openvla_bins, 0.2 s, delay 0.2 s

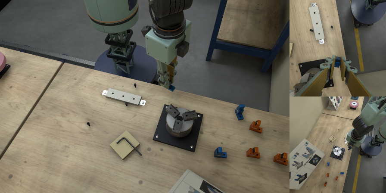R 82 -59 833, 6 54 84, 61 -69 40, 17. Camera 778, -6 -53 -85

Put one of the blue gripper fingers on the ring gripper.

131 152 102 130 136 142 13
